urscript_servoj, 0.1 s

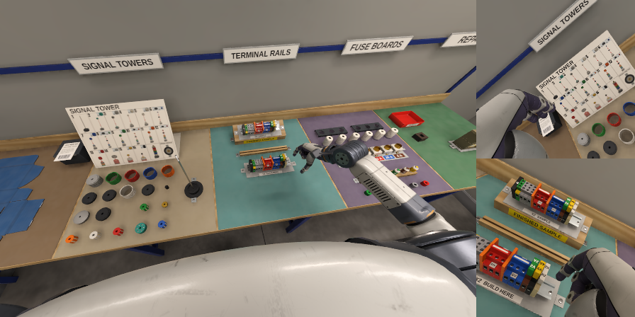R joints -8 53 -3 115 51 -55 26, 470 -332 127, 1 25 -97, 100 1 1, 50, tips 15 2 125, 15 91 125, 6 43 74, -10 40 66, -22 39 60. L joints -44 83 90 108 92 -99 12, 377 505 523, 0 0 -100, -100 0 0, 96, tips 15 12 123, 21 -106 124, 4 -106 125, -13 -107 122, -28 -104 102. Torso joints 821. Base. Head -9 54. Camera 121 -12 702, 58 -9 -81, -15 -99 0
servoj([-0.1444, 0.9312, -0.0453, 1.9991, 0.8819, -0.9534, 0.4488]) # right
rq_move(121) # right
set_thumb([0.015, 0.002, 0.125]) # right
set_index([0.015, 0.091, 0.125]) # right
set_middle([0.006, 0.043, 0.074]) # right
set_ring([-0.010, 0.040, 0.066]) # right
set_little([-0.022, 0.039, 0.060]) # right
servoj([-0.7618, 1.4507, 1.5761, 1.8907, 1.6063, -1.7348, 0.2025]) # left
rq_move(0) # left
set_thumb([0.015, 0.012, 0.123]) # left
set_index([0.021, -0.106, 0.124]) # left
set_middle([0.004, -0.106, 0.125]) # left
set_ring([-0.013, -0.107, 0.122]) # left
set_little([-0.028, -0.104, 0.102]) # left
set_torso([0.821])
set_base([0.000, 0.000, 0.0000])
set_head([-0.1488, 0.9498])

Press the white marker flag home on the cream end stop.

servoj([-0.1700, 0.9367, -0.0342, 2.0009, 0.8912, -0.9429, 0.4431]) # right
set_thumb([0.014, 0.002, 0.125]) # right
set_middle([0.006, 0.043, 0.073]) # right
servoj([-0.7624, 1.4509, 1.5757, 1.8919, 1.6055, -1.7347, 0.2032]) # left
set_base([0.000, 0.000, 0.0001])
set_head([-0.1464, 0.9497])
